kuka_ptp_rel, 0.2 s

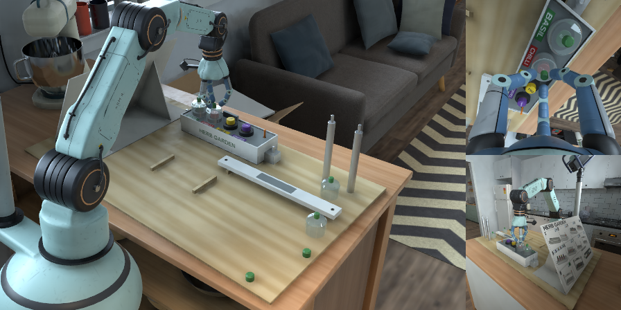R joints -10 34 71 -2 66 14, 586 100 132, 2 0 -100, 100 -7 2, 25, tips 0 -21 147, 18 10 146, -17 10 147. Torso joints 280. Base. Camera -557 -840 889, 67 51 -54, 60 -80 0

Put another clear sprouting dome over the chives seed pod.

PTP_REL {A1 1.72, A2 -2.48, A3 1.97, A4 0.25, A5 0.46, A6 -0.84}
GRIP(26.5)
